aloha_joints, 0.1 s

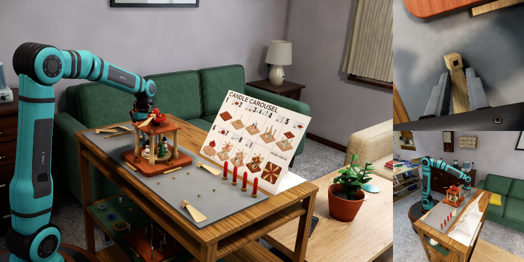R joints -20 5 109 -9 69 -63, 640 178 28, -1 -15 -99, -100 7 0, 22. Base. Camera -205 -1133 675, 61 70 -36, 77 -64 4
[-0.350, 0.092, 1.907, -0.150, 1.209, -1.093, 0.20, 0.000, 0.000, 0.000]

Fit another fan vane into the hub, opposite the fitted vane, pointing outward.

[-0.348, 0.082, 1.885, -0.148, 1.242, -1.092, 0.08, 0.000, 0.000, 0.000]
